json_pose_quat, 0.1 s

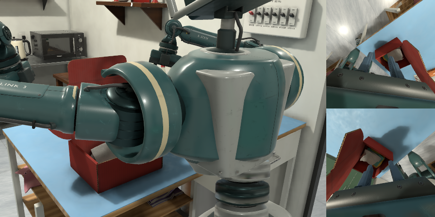R 458 -180 280, -1 27 -96, -70 -69 -19, 45. L 462 277 280, -2 -28 -96, 69 -70 19, 45. Base. Camera -368 501 570, 72 -61 -33, -64 -77 3
{"right": {"position": [0.458, -0.180, 0.280], "rotation": [0.126, -0.918, 0.372, 0.056], "gripper": 0.045}, "left": {"position": [0.462, 0.277, 0.280], "rotation": [0.129, 0.919, 0.367, -0.065], "gripper": 0.045}, "base": [0.000, 0.000, 0.000]}

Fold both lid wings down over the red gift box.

{"right": {"position": [0.463, -0.205, 0.288], "rotation": [0.148, -0.888, 0.428, 0.076]}, "left": {"position": [0.473, 0.269, 0.285], "rotation": [0.149, 0.890, 0.423, -0.081]}}
